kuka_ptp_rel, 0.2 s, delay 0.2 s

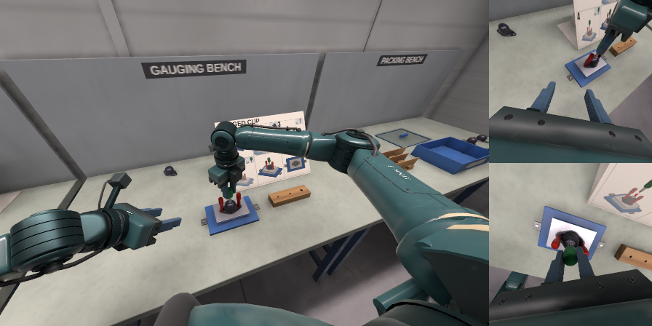R joints 82 29 -84 92 83 -92 -148, 486 -103 973, 1 0 -100, 52 -86 0, 23. L joints 67 55 -76 136 -131 59 41, 415 79 1016, 52 -50 -70, -70 -72 -1, 56. Torso joints 432. Base. Camera 112 -28 1375, 76 -26 -60, -32 -95 0

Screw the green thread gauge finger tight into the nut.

R: PTP_REL {A1 -0.32, A2 -0.14, A3 0.47, A4 -0.13, A5 -0.32, A6 -0.48, A7 16.52}
R: GRIP(13.0)
L: PTP_REL {A1 0.02, A2 0.01, A3 0.02, A4 -0.01, A5 0.05, A6 -0.01, A7 -0.02}
